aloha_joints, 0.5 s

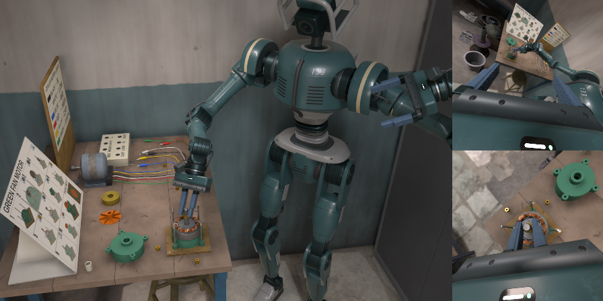R joints 47 23 -50 86 -148 72 29, 610 -107 114, 55 16 -82, 27 -96 0, 19. L joints 14 75 37 107 -47 90 -2, 346 343 505, 39 -81 -43, -72 -56 40, 110. Torso joints 496. Base. Camera 1396 634 973, -69 -51 -51, -60 80 0
[0.238, 1.303, 0.650, 1.867, -0.823, 1.575, -0.035, 1.00, 0.819, 0.393, -0.872, 1.497, -2.589, 1.254, 0.510, 0.17, 0.496, 0.000, 0.000, 0.000]

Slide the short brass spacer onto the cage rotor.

[0.238, 1.304, 0.647, 1.866, -0.823, 1.573, -0.037, 1.00, 0.783, 0.383, -0.890, 1.445, -2.618, 1.180, 0.506, 0.09, 0.496, 0.000, 0.000, 0.001]
